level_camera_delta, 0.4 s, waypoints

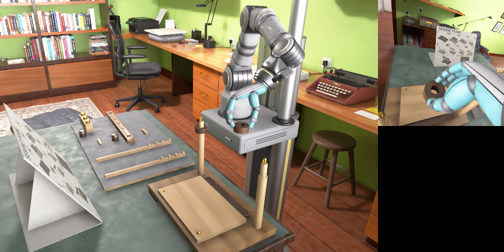R 134 327 723, -7 90 -43, -99 0 16, 31, tips 12 18 104, 20 62 105, 5 61 105. Base. Camera 620, 0 42 91, 100 0 0

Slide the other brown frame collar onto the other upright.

R547527420499484500485t502516496i499491498m500493498 B500500500
